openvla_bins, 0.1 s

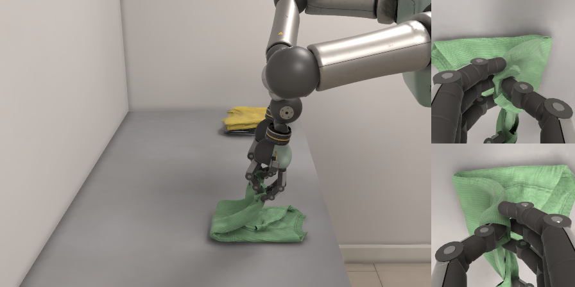R 129 75 1646, -21 93 30, 97 23 -5, 0, tips 0 -6 142, 23 4 144, 0 12 147, -23 3 144. L 118 121 1518, -20 88 42, -97 -24 5, 4, tips 0 7 142, 23 -6 144, 0 -14 147, -23 -7 144. Base. Camera 763, -3 -94 -33

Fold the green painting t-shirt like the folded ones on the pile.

132 131 129 129 127 132 0 128 128 128 128 128 128 128 128 128 128 128 128 132 132 129 129 127 132 0 128 128 128 128 128 128 128 128 128 128 128 128 128 128 128
